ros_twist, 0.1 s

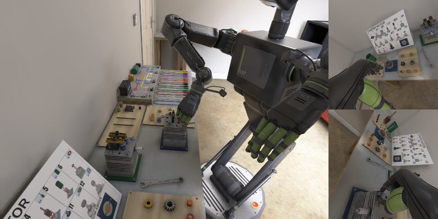R 406 -20 131, 18 -19 -97, 74 67 1, 6, tips 15 33 124, 16 62 125, 7 45 64, -10 42 57, -22 41 52. L 405 344 339, 0 0 -100, -100 0 0, 96, tips 15 12 123, 21 -106 124, 4 -106 125, -13 -107 122, -28 -104 102. Base. Camera 780 530 652, -36 -74 -56, -90 43 2

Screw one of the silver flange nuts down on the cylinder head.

right_twist: {linear: {x: 0.000, y: 0.000, z: 0.000}, angular: {x: -0.01, y: -0.03, z: 1.70}}
right_gripper: {position: 0.007}
right_thumb: {thumb_x: 0.000, thumb_y: 0.000, thumb_z: 0.000}
right_index: {index_x: 0.000, index_y: 0.000, index_z: 0.000}
right_middle: {middle_x: 0.000, middle_y: 0.000, middle_z: 0.000}
right_ring: {ring_x: 0.000, ring_y: 0.000, ring_z: 0.000}
right_little: {little_x: 0.000, little_y: 0.000, little_z: 0.000}
left_twist: {linear: {x: 0.000, y: 0.000, z: 0.000}, angular: {x: 0.00, y: 0.00, z: 0.00}}
left_gripper: {position: 0.096}
left_thumb: {thumb_x: 0.000, thumb_y: 0.000, thumb_z: 0.000}
left_index: {index_x: 0.000, index_y: 0.000, index_z: 0.000}
left_middle: {middle_x: 0.000, middle_y: 0.000, middle_z: 0.000}
left_ring: {ring_x: 0.000, ring_y: 0.000, ring_z: 0.000}
left_little: {little_x: 0.000, little_y: 0.000, little_z: 0.000}
cmd_vel: {linear: {x: 0.000, y: 0.000}, angular: {z: 0.00}}
